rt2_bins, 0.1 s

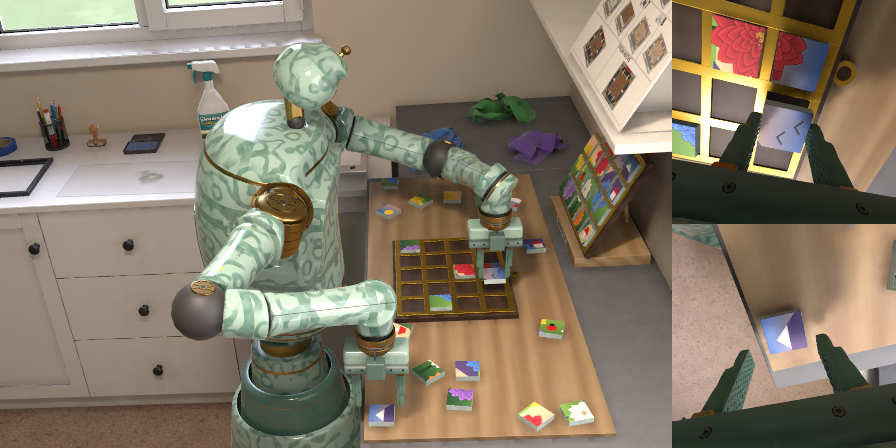R 275 -433 61, -1 -1 -100, 100 4 -1, 64. L 488 -22 64, -1 -2 -100, 100 9 -1, 46. Base. Camera 433 -1594 1099, -15 85 -50, 99 13 -8

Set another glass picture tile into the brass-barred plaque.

0 129 129 121 128 128 128 107 128 128 123 128 128 128 154 128 128 128
